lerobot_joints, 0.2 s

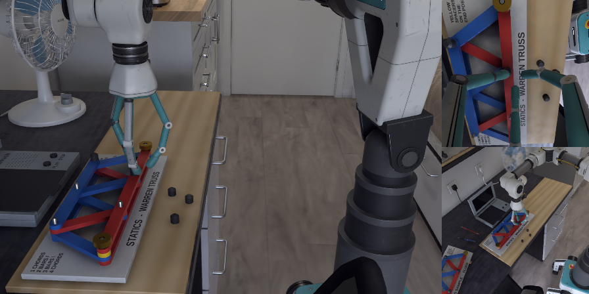R joints 101 31 -97 100 -89 85 116, 500 -33 84, 0 -1 -100, -69 72 -1, 23, tips 0 -19 201, 16 9 199, -15 9 199. Torso joints 255. Base. Camera 495 777 513, -17 -88 -44, -98 19 0
{"j1.pos": 100.5, "j2.pos": 30.8, "j3.pos": -96.7, "j4.pos": 100.4, "j5.pos": -88.6, "j6.pos": 85.0, "j7.pos": 115.7, "grip.pos": 13, "thumb_x.pos": 0.0, "thumb_y.pos": -18.9, "thumb_z.pos": 201.0, "index_x.pos": 15.7, "index_y.pos": 8.7, "index_z.pos": 199.5, "middle_x.pos": -15.0, "middle_y.pos": 8.7, "middle_z.pos": 199.3, "t1.pos": 255.2, "forward.pos": 0.0, "left.pos": 0.0, "turn_left.pos": 0.0}

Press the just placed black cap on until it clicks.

{"j1.pos": 101.5, "j2.pos": 31.4, "j3.pos": -95.8, "j4.pos": 101.9, "j5.pos": -87.3, "j6.pos": 85.9, "j7.pos": 116.5, "grip.pos": 17, "thumb_x.pos": 0.0, "thumb_y.pos": -27.9, "thumb_z.pos": 203.0, "index_x.pos": 15.8, "index_y.pos": 8.7, "index_z.pos": 199.4, "middle_x.pos": -14.5, "middle_y.pos": 8.2, "middle_z.pos": 199.3, "t1.pos": 255.3, "forward.pos": 0.0, "left.pos": 0.0, "turn_left.pos": 0.0}
